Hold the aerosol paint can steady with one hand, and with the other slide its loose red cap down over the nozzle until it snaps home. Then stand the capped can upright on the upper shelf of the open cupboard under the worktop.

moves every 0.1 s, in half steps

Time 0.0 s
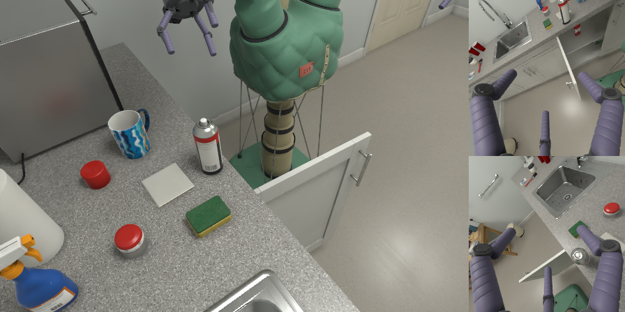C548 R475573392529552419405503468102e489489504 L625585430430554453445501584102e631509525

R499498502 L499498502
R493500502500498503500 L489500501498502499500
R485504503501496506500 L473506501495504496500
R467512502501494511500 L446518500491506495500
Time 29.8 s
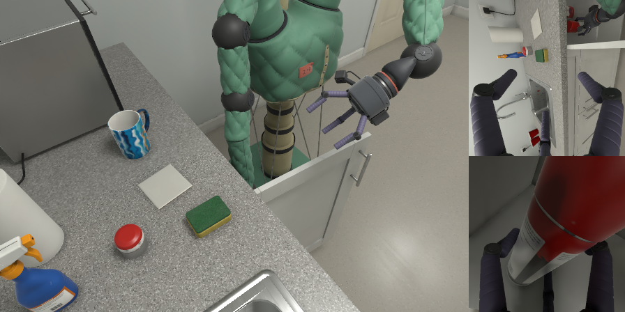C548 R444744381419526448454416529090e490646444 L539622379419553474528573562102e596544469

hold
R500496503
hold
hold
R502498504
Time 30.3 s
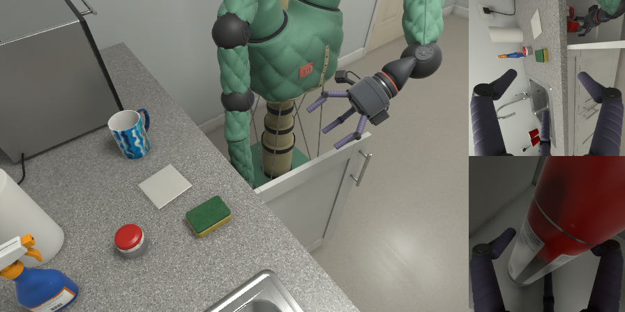C548 R444744381419526448454416529102e490645444 L539622379419553474528573562102e596544469

R505500509
R514500514
R528494520
R541488529
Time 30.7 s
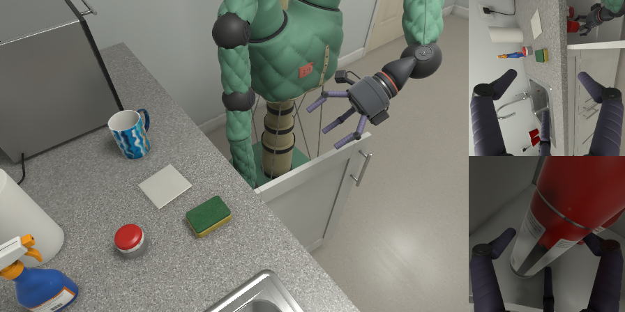C548 R447744383419527448454416529102e491645444 L539622379419553474528573562102e596544469

R552484535
R562480541
R573470547
R585460554
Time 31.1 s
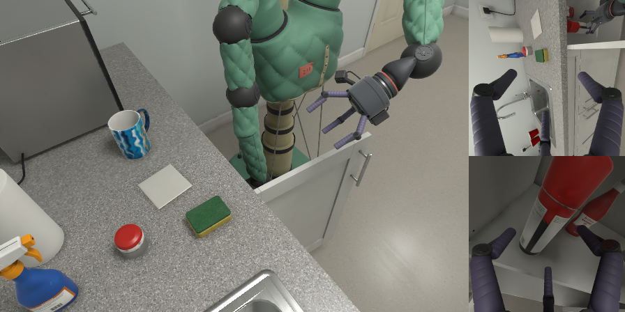C548 R459740391419527447453416529102e495640443 L539622379419553474528573562102e596544469

R591454559
R587454558
R579456552
R564464542
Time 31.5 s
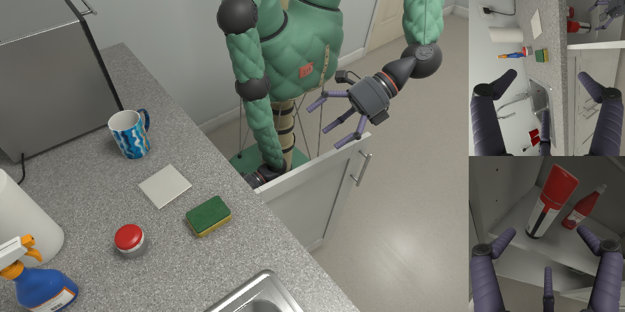C548 R474732401419527447453416529102e502632441 L539622379419553474528573562102e596544469

R549472532
R529482521
hold
R503494503
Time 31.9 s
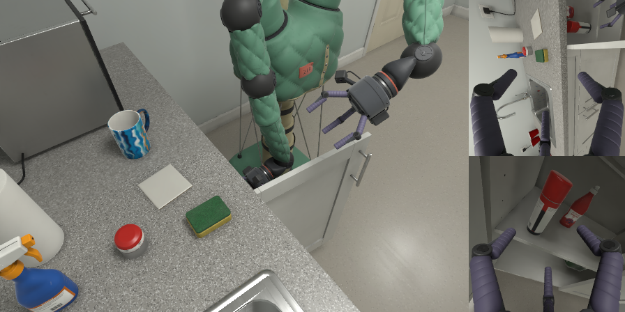C548 R479730405419527448454416529102e506629441 L539622379419553474528573562102e596544469

hold
hold
hold
hold
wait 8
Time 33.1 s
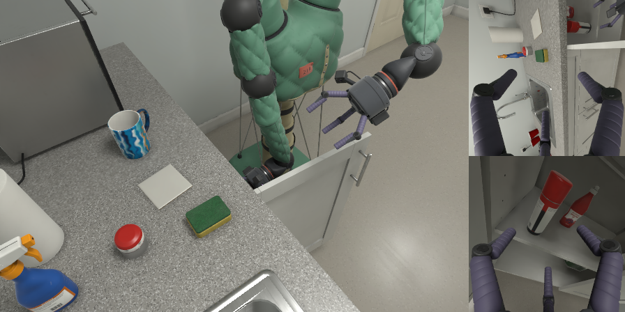C548 R479730404419526448454416529102e506629441 L539622379419553474528573562102e596544469

hold
hold
hold
hold
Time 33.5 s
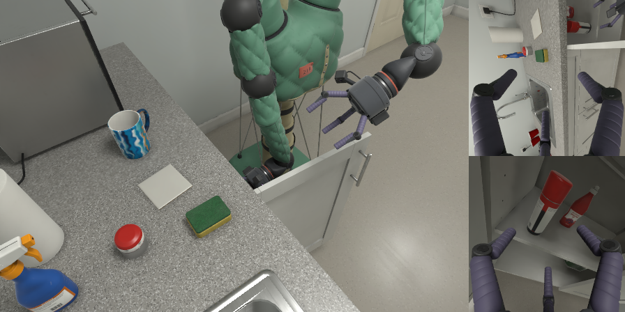C548 R479730404419526448454416529102e506629441 L539622379419553474528573562102e596544469

done
